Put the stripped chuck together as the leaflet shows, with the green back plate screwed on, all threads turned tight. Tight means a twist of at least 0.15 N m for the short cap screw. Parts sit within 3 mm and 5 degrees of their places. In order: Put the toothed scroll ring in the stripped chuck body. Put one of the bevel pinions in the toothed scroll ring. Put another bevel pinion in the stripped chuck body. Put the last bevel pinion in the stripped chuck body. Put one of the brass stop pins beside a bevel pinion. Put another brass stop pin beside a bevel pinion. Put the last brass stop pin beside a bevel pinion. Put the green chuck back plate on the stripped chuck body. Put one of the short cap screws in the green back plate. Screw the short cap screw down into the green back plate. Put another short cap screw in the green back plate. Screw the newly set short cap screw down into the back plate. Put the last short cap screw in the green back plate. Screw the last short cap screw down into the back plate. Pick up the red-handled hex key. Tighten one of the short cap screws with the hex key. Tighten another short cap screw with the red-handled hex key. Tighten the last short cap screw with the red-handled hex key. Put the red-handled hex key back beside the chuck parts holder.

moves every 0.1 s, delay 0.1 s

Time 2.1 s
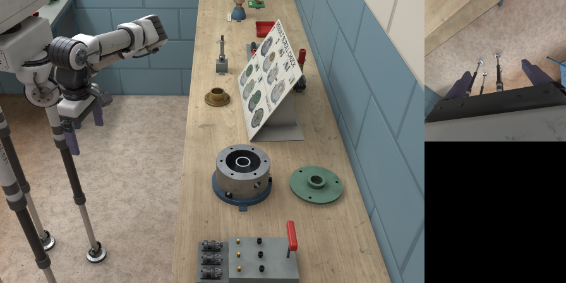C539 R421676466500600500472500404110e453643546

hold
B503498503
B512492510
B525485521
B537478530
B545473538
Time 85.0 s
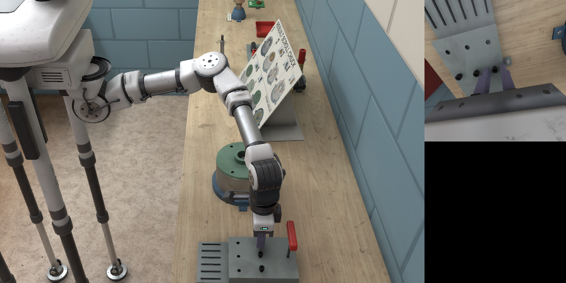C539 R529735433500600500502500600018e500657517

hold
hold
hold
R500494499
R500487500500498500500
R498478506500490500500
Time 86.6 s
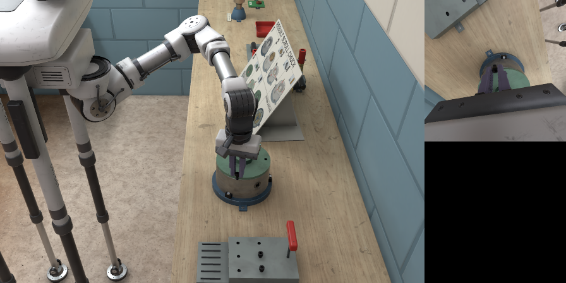C539 R515712474500600499403500523012e487648558

R494503516501487500500
R497503507
hold
hold
hold
R501501501
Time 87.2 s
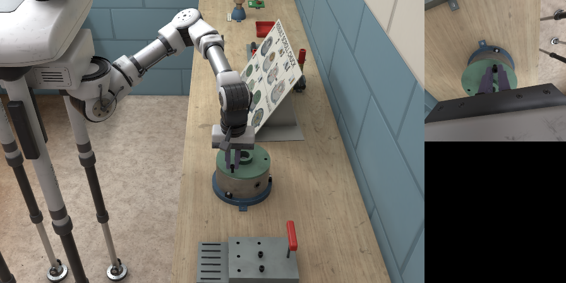C539 R512712480500600500400500506012e482646565

R501503502
R500505502
R500505501
R500505500
R500506500
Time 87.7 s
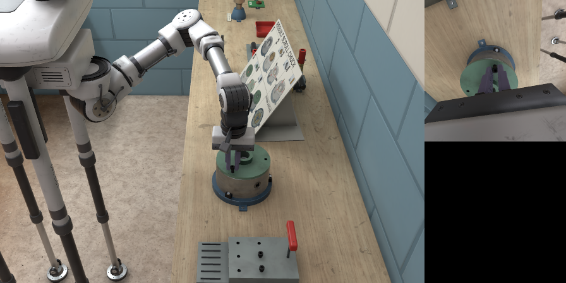C539 R512714481500600500400500506012e482647565

R500506500
R500505500
R500504500
hold
R500500500
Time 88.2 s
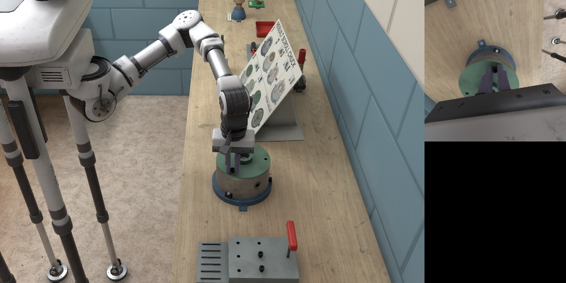C539 R512716481500600500400500506012e483648565

hold
hold
hold
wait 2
R500500500500510500500
R500500500500523501500
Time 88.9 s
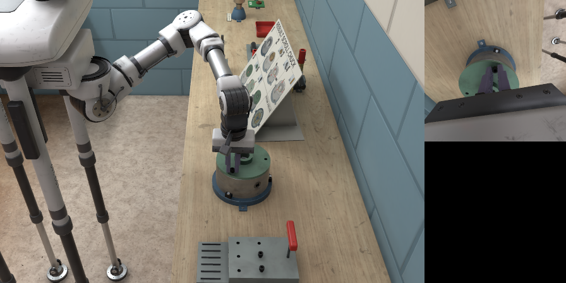C539 R512716481500600500401500512012e483648565

R500501500500540501500
R500501500500553501500
R499501500500559501500
R499501500500560501500
R499501500500561501500
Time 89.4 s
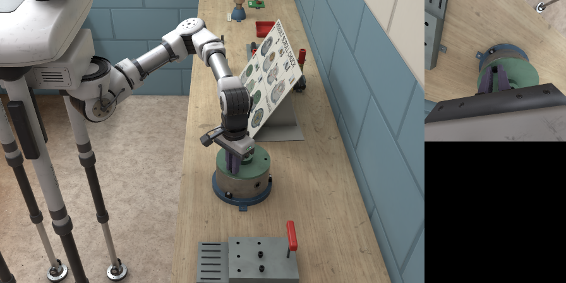C539 R513716481500600500441500581012e484654566

R499501500501561501500e505519502
R499501500501561501500
R499501501501561501500
R499501501500561501500
R499501501500560501500
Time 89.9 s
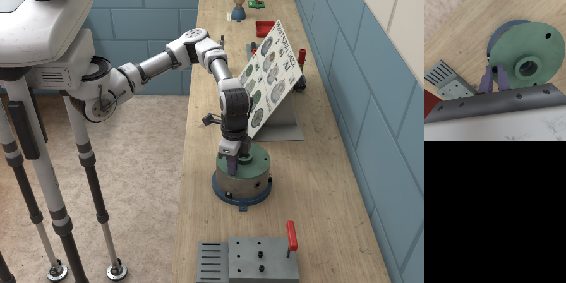C539 R513716480501600500547500588012e487662567

R499501501501560501500
R499501501501561501500
R499501501501561501500
R499501501501561501500
R499501501501561501500e501507501
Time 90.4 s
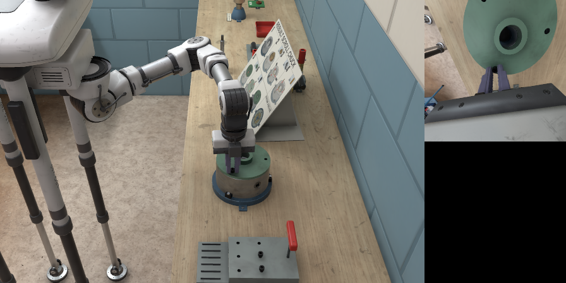C539 R513716480501600500599499485012e488670566

R499501501500560501500e499497501
R499501501500560501500
R500501501501561501500
R500502501501561501500
R500501501501561501500e499495501
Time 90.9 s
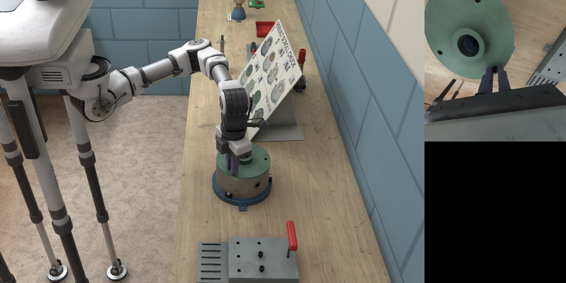C539 R512716480500600499540499408012e488671567

R500501501500560500500e498492501
R500501501500560500500
R500501501501561501500
R500502500501559501510
R500502500500547500509
